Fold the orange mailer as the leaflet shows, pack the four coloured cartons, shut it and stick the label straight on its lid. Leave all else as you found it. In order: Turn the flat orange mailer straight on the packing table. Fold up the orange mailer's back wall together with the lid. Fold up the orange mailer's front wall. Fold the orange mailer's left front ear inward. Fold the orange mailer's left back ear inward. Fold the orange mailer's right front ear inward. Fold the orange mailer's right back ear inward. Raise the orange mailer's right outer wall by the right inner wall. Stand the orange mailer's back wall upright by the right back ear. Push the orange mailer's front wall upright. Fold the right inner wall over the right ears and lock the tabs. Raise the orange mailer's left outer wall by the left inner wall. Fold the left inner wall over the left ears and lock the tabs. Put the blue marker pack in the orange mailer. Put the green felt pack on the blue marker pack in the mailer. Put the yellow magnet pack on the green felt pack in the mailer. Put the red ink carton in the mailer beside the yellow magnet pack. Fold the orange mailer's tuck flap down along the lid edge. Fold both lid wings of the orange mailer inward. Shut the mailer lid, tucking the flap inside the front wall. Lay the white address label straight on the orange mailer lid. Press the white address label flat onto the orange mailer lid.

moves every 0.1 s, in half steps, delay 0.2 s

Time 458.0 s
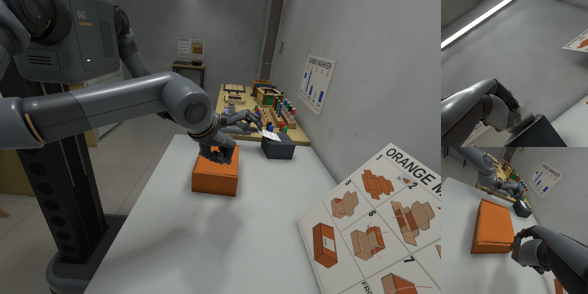C527 R501572365499600499566501575000t535577595i530610621m506540565r487537559e404530317 L547575454587547484454588509000t517459623i524446624m506447624r486458557e418557511

L441468444499506497500
R498500499 L437488429499506497500
L433498420499508497500
L431502416498508496500
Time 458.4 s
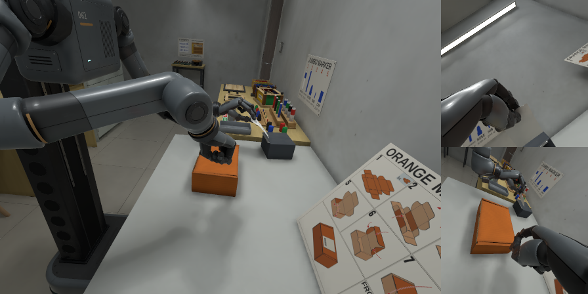C527 R501572365499600499566501575000t535577595i530610621m506540565r487537559e404530317 L536564447587547482455589510000t517459623i524446624m506447624r486458557e413557516

L431502416499508494500
L432502419499508497500
L431502416499510497500
L433502417498510496500
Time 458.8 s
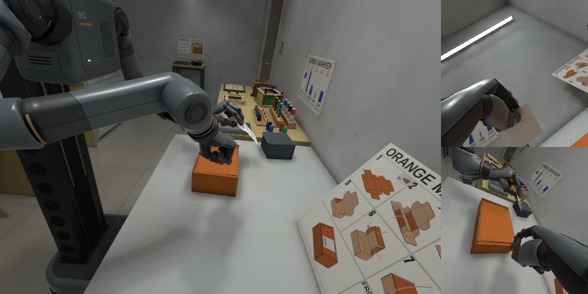C527 R501572365499600499566501575000t535577595i530610621m506540565r487537559e404530317 L522564429587544477457590512000t517459623i524446624m506447624r486458557e407560510

L432502419498508496500
L432502419499508497500
L447500436499506497500
L475500469
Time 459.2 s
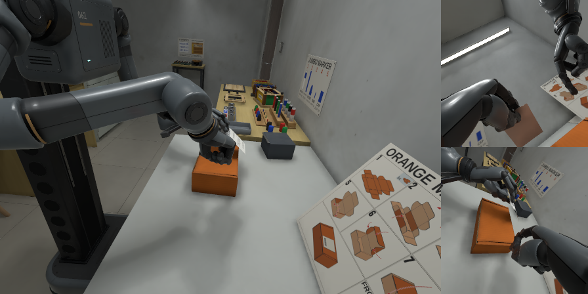C527 R501572365499600499566501575000t535577595i530610621m506540565r487537559e404530317 L507564411586542471460591513000t517459623i524446624m506447624r486458557e402563503

L494502494500502500500
hold
hold
L500498500
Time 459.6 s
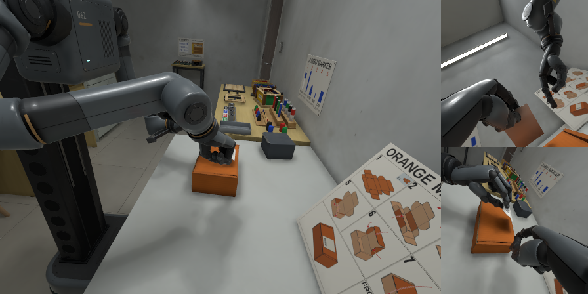C527 R501572365499600499566501575000t535577595i530610621m506540565r487537559e404530317 L500564403586541469462591514000t517459623i524446624m506447624r486458557e401564499

L498500499
L497506498498498499500
L495512497497498501500
L494514494497498501500
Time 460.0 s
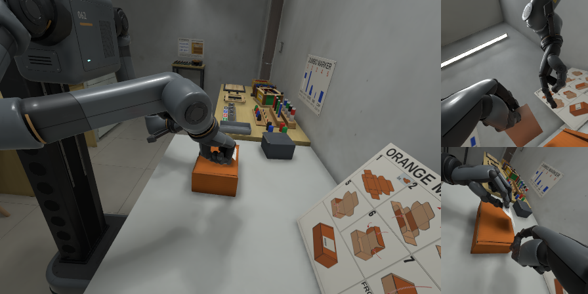C527 R501572365499600499566501575000t535577595i530610621m506540565r487537559e404530317 L500564403586541468462591515000t517459623i524446624m506447624r486458557e401564499

L494516494497498501500
L495518497
L494522501
L493522503
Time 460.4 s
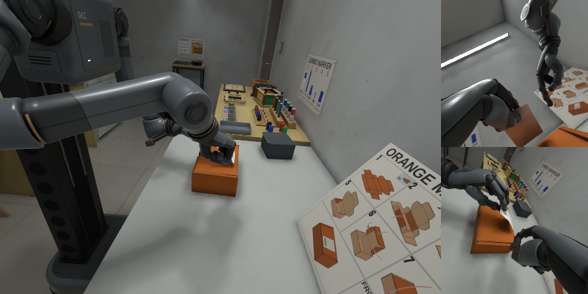C527 R501572365499600499566501575000t535577595i530610621m506540565r487537559e404530317 L499567402586540469462592512000t517459623i524446624m506447624r486458557e400564498

L489522502
L489520502
L487522501
L488524499i499508497m500504498
